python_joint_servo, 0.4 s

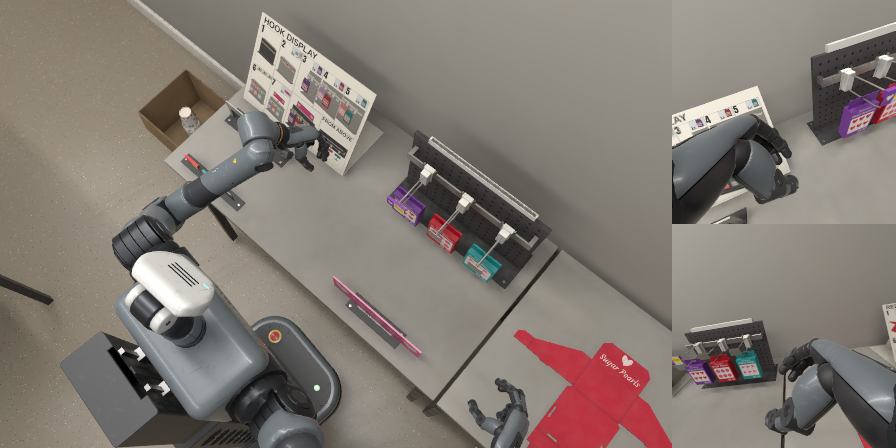R joints 26 129 -64 104 -154 -45 -53, 420 -452 301, 17 72 -67, 98 -16 7, 53, tips 16 12 124, 27 82 125, 6 82 125, -13 40 66. L joints 5 32 -2 130 37 -88 43, 516 237 241, -3 -38 -92, -99 -13 9, 25, tips 17 -26 124, 25 -67 125, 6 -68 124, -13 -40 66. Torso joints 695. Base. Camera 176 -340 1584, 19 29 -94, 76 -65 -5
right.servo_j([0.446, 2.254, -1.113, 1.809, -2.692, -0.791, -0.918])
right.gripper.move(0.053)
right.move_thumb(0.016, 0.012, 0.124)
right.move_index(0.027, 0.082, 0.125)
right.move_middle(0.006, 0.082, 0.125)
right.move_ring(-0.013, 0.040, 0.066)
left.servo_j([0.086, 0.563, -0.032, 2.266, 0.653, -1.544, 0.745])
left.gripper.move(0.025)
left.move_thumb(0.017, -0.026, 0.124)
left.move_index(0.025, -0.067, 0.125)
left.move_middle(0.006, -0.068, 0.124)
left.move_ring(-0.013, -0.040, 0.066)
torso.move(0.695)
base.move(0.000, 0.000, 0.000)

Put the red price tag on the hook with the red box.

right.servo_j([0.447, 2.256, -1.113, 1.810, -2.691, -0.789, -0.919])
right.gripper.move(0.054)
right.move_index(0.026, 0.082, 0.124)
right.move_ring(-0.013, 0.040, 0.067)
left.servo_j([-0.106, 0.593, 0.204, 2.240, 0.839, -1.503, 0.530])
left.move_middle(0.006, -0.067, 0.124)
